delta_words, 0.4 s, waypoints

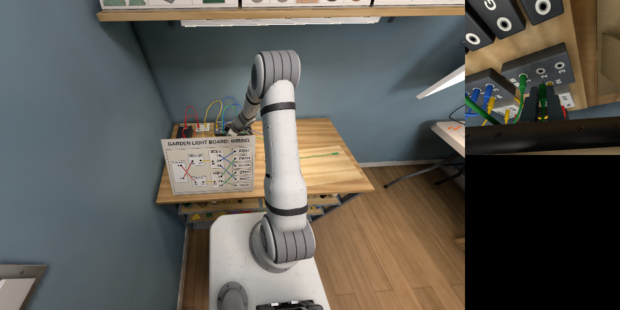R -47 674 615, -52 84 14, -26 0 -97, 11. Base. Camera 772, 0 80 59, 100 0 0

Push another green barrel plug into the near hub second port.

R right 1 down 9 away 1 close 11 B500500500
